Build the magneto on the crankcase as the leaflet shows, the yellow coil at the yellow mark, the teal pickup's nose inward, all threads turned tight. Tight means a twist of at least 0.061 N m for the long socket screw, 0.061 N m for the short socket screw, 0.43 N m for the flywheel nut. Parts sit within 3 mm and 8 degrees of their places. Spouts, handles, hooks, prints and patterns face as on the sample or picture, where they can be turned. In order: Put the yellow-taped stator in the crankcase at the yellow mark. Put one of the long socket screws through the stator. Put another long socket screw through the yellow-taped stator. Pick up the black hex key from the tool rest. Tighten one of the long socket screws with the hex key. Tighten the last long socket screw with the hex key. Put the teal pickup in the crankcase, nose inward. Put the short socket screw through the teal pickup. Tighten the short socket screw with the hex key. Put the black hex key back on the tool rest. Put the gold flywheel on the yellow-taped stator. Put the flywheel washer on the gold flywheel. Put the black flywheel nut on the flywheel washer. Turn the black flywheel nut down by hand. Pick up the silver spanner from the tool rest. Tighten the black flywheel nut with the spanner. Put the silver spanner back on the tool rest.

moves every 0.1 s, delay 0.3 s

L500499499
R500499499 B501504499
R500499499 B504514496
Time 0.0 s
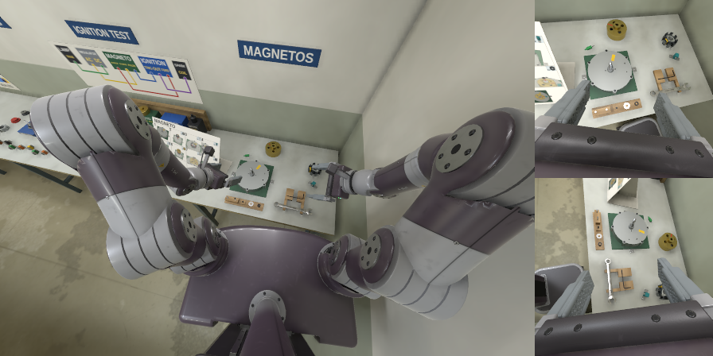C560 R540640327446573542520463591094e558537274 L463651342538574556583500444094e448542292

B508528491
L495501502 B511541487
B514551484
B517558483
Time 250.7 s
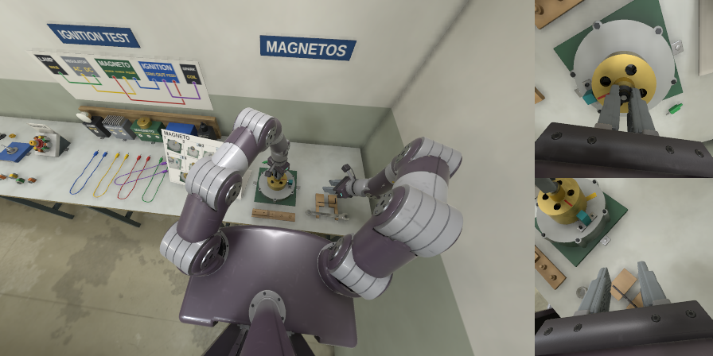C560 R572691349458579545573500568041e584580305 L511696365500600500444500583016e492581330

L499499499501561500500
L499499499500561499500
L499499499500560499500
L499499499501560499500
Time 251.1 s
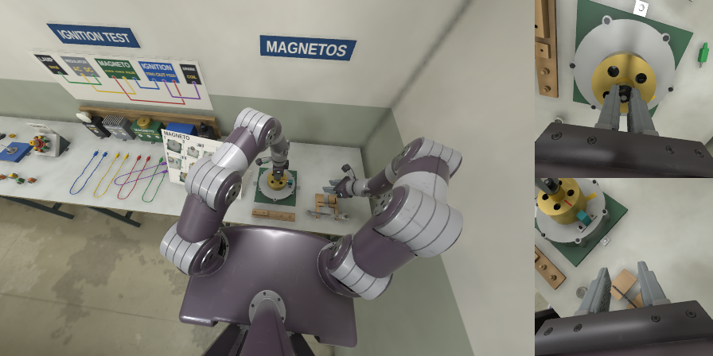C560 R572691348458579545573500568041e584580304 L511696365500600500527500596016e492581330

L499499499501561499500
L499499499501561499500
L499499499501553499500
L499499499500538499500
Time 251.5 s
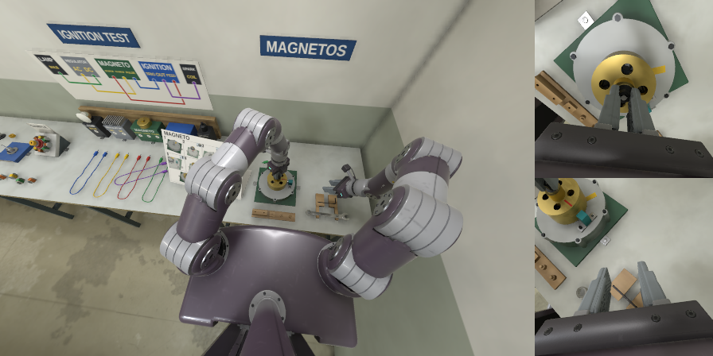C560 R572691348458579545573500568041e584580304 L511696365500600500591500541016e492582330

L499499499500523500500
hold
hold
hold
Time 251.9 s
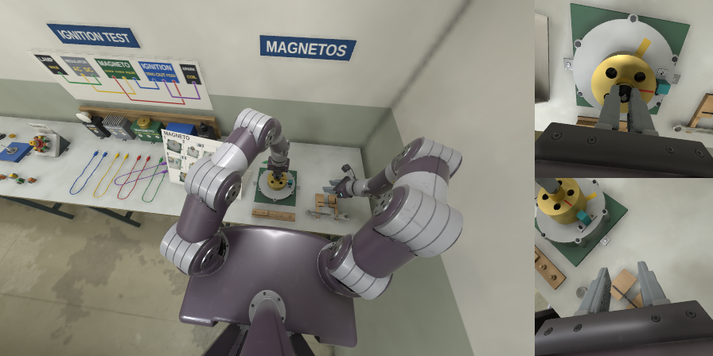C560 R572691348458579545573500568041e584580304 L511696365500600500597500475016e492582330

L499499499500500500511
hold
hold
hold
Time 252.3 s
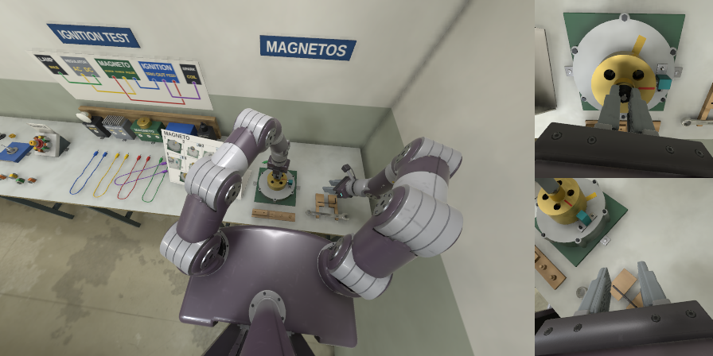C560 R572691349458579545573500568041e584580304 L511696365500600500596500471016e492582330

L499499499500491499500
L499499499500475500500
L499499499500459500500
L499499499500447500500
L499499500500441500500
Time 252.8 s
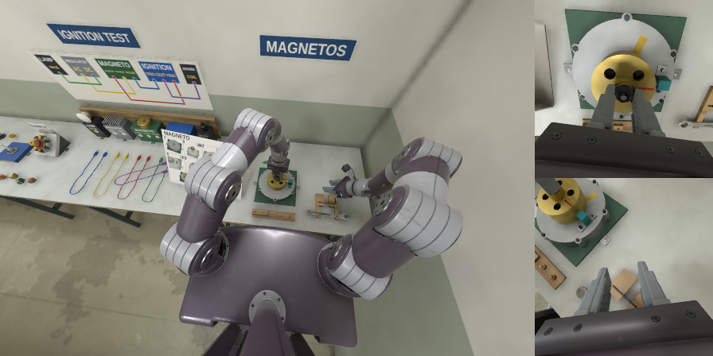C560 R572691349458579545573500568041e584580304 L511696365500600500599500486027e492582330

L499500500500440500500
L499500499500440500500
L499499499500440500500
L499499499499439500500
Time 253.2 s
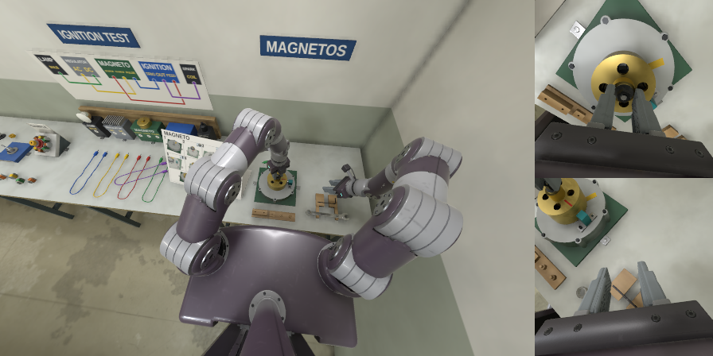C560 R572691349458579545573500568041e584580304 L511696365500600500579500562027e492582330

L499499499499439500500
L499499499499440501500
L499499499500440501500
L499499499500440500500
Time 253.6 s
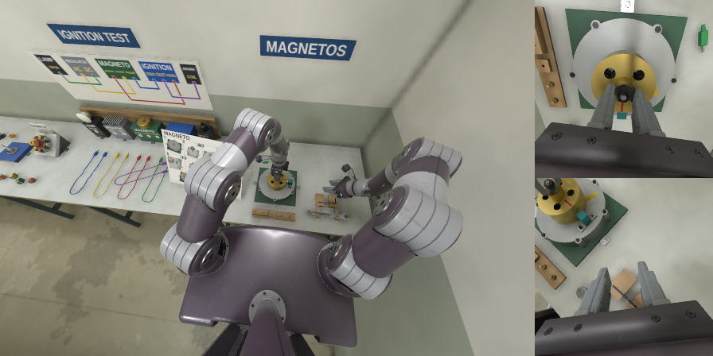C560 R572691349458579545573500568041e584580304 L511696365501600500503500600027e492582330

L499499499500439500500
L499499499500439500500
L499500499500439500500
L499499499500440500500
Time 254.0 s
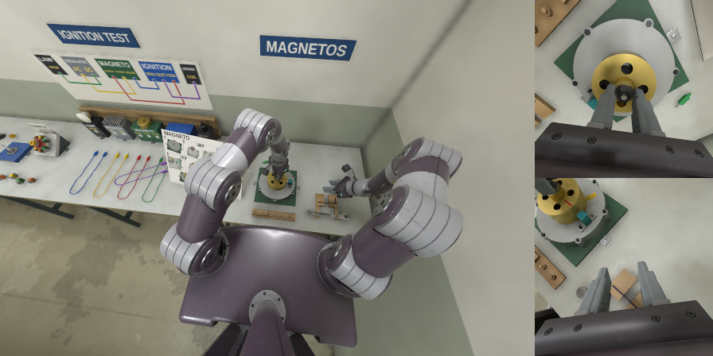C560 R572691349458579545573500568041e584580304 L511696365500600500434500575027e492582330

L499499499500440500500
L499499499500440500500
L499499499500439500500
L498499499500439500500
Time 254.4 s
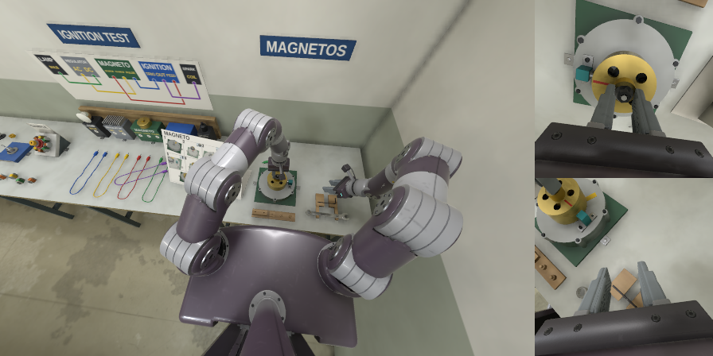C560 R572691349458579545573500568041e584580304 L511696365499600500401499486027e492582329

L499499499500440500500
L499499499500440500500
L499499499500439500500
L499499499500448500500
